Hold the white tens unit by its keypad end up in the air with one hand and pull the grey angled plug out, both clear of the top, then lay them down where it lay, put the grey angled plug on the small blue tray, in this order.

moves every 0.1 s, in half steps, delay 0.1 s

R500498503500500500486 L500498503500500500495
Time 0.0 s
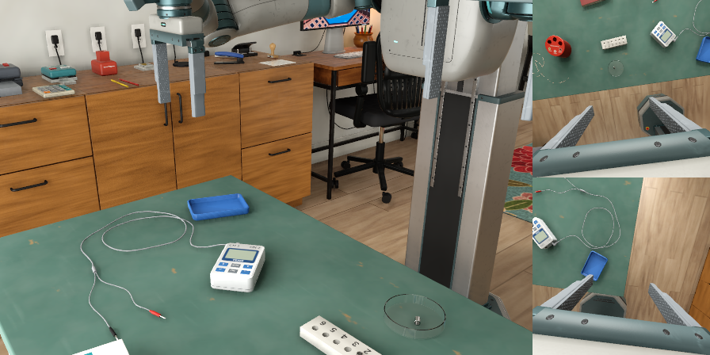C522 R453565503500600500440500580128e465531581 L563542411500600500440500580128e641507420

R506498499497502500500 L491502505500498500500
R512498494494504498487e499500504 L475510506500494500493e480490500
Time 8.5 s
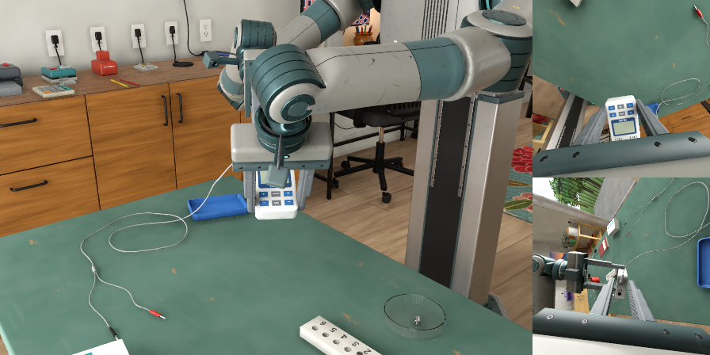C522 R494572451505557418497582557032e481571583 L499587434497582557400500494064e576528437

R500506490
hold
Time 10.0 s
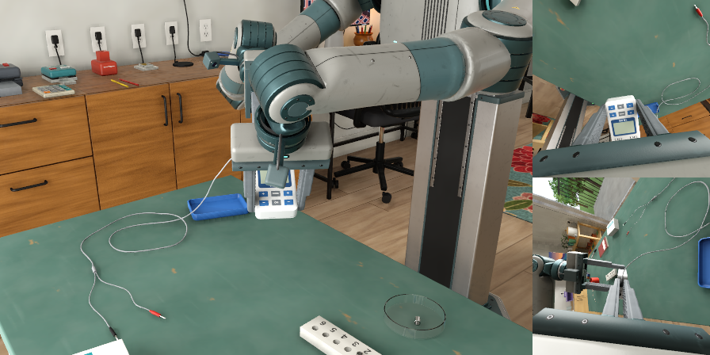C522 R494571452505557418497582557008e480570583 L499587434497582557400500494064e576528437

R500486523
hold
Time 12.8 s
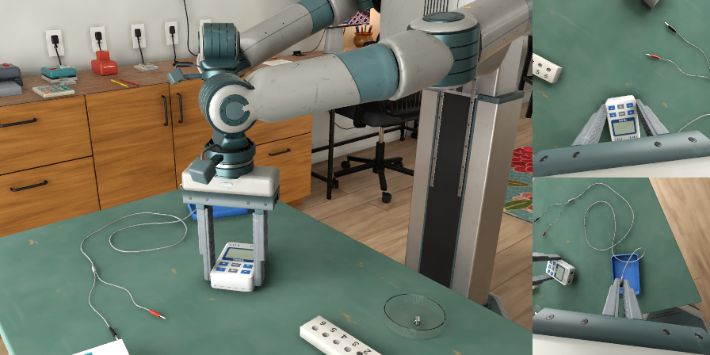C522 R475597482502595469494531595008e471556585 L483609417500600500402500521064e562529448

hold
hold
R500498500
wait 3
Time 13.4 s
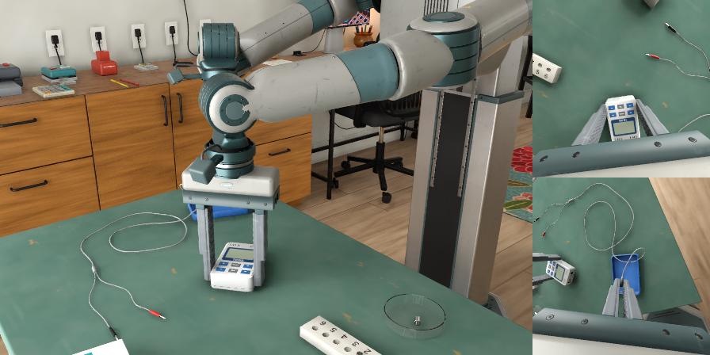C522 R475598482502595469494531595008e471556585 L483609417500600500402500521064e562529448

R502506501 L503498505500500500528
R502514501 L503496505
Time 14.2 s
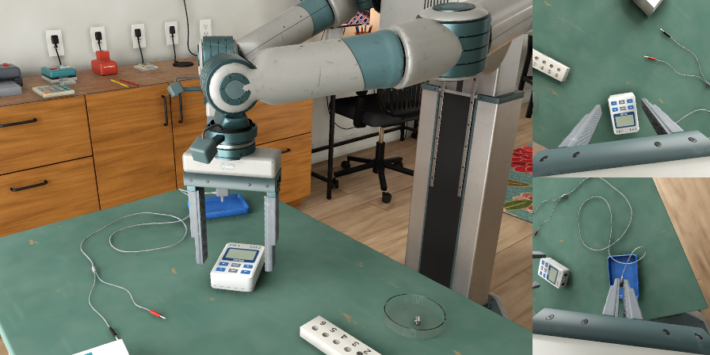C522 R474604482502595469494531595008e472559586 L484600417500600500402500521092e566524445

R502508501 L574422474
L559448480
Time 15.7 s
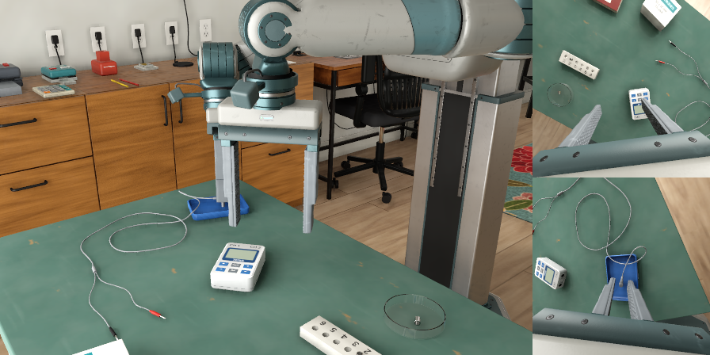C522 R474606482502595469494531595028e473561587 L497585412500600500402500521092e580516434

R499452517
R499422527
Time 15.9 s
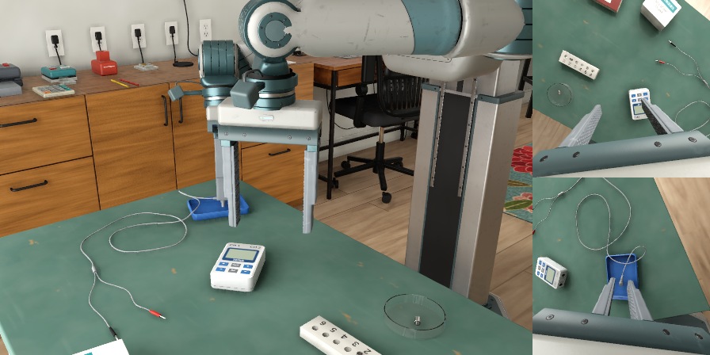C522 R474605483502595469494531595028e473560587 L497585412500600500402500521092e580516434

R500398533
R500386538e471446511
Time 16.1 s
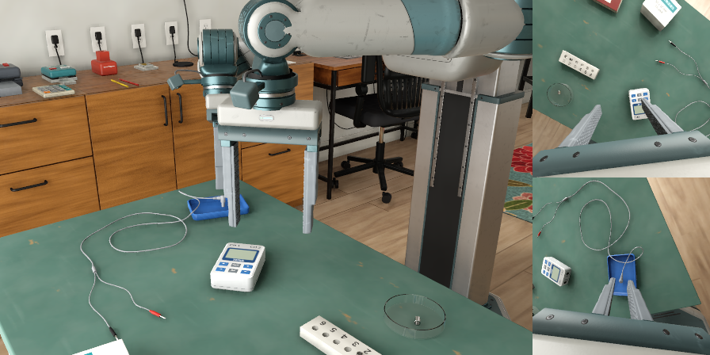C522 R474598485502595469494531595028e471558588 L497585412500600500402500521092e580516434

R500394536e473446509
R499416530
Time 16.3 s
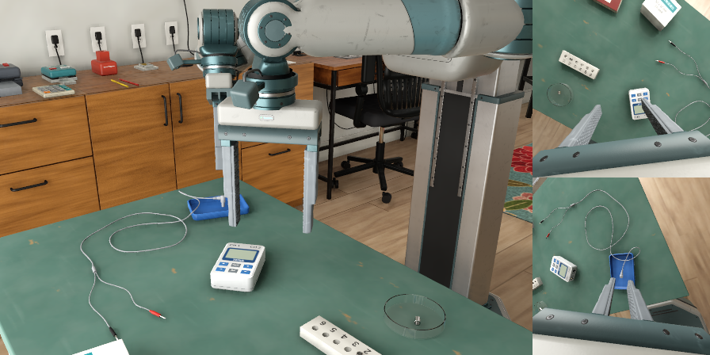C522 R474589488502595469494531595028e469555589 L497584412500600500402500521092e580516434

R501444518
R501470511
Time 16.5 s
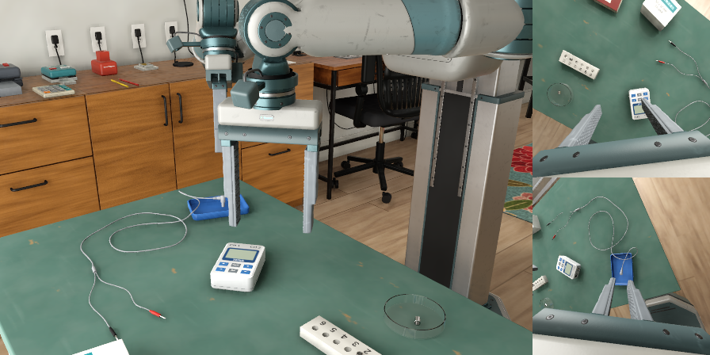C522 R474583490502595469494531595028e467550590 L497585412500600500402500521092e580516434

hold
hold
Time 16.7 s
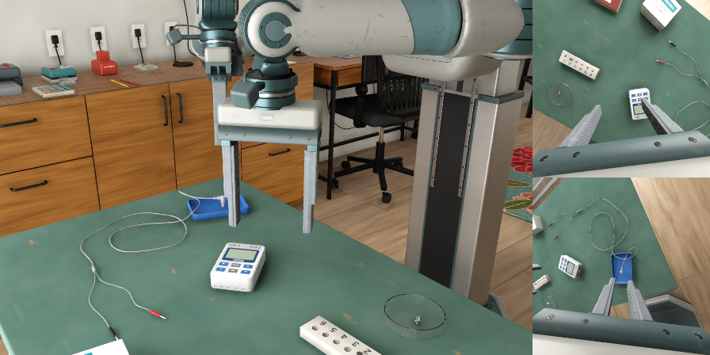C522 R474580491502595469494531595028e466549590 L497585412500600500402500521092e580516434

hold
hold
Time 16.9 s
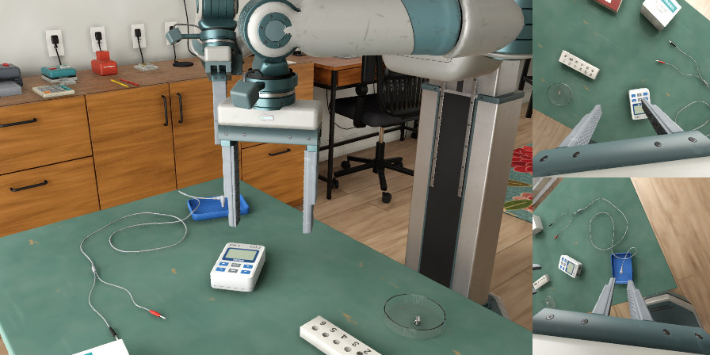C522 R474580491502595469494531595028e466548590 L497585412500600500402500521092e580516434

hold
hold
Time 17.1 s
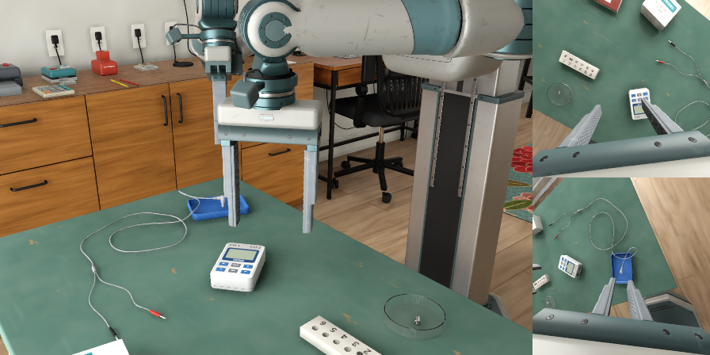C522 R474580491502595469494531595028e466548590 L497585412500600500402500521092e580516434

hold
hold
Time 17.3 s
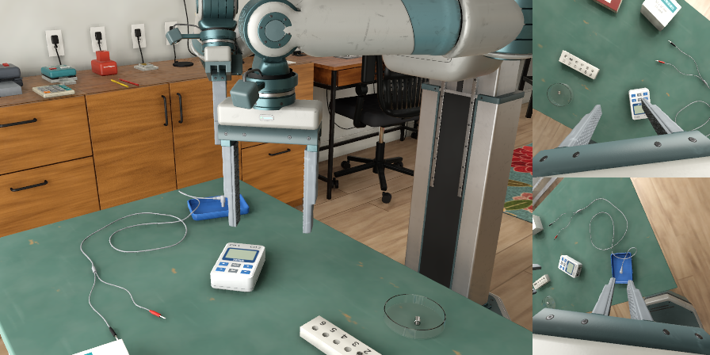C522 R474580491502595469494531595028e466548590 L497585412500600500402500521092e580516434

hold
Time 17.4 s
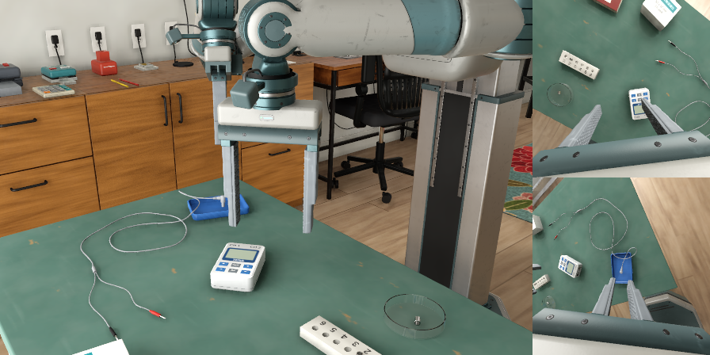C522 R474580491502595469494531595028e466548590 L497585412500600500402500521092e580516434

hold
hold
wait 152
done
